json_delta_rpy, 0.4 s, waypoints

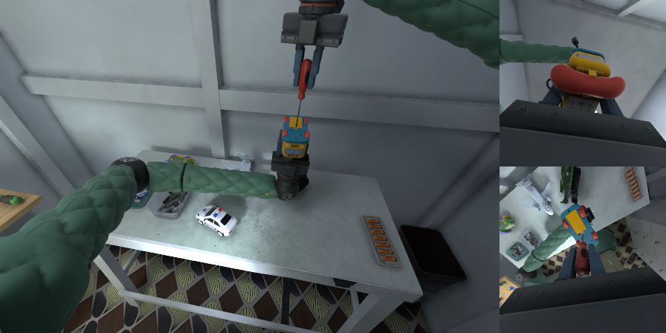R 632 -29 549, 1 1 -100, -31 -95 -1, 22. L 651 -28 397, 0 0 100, -1 100 0, 57. Base. Head 9 39. Camera 150 13 690, 76 13 -64, 16 -99 0

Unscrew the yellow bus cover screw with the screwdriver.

{"right": {"position": {"x": -1.5, "y": -1.0, "z": 0.1}, "rotation": {"roll": 0.2, "pitch": 0.8, "yaw": -52.1}, "grip": 0.00}, "left": {"position": {"x": -0.3, "y": 0.2, "z": 0.4}, "rotation": {"roll": 0.1, "pitch": 0.3, "yaw": -0.3}, "grip": 0.43}, "base": {"forward": 0.5, "left": -0.2, "turn_left": 0.0}, "head": {"pan": 0.4, "tilt": -0.6}}
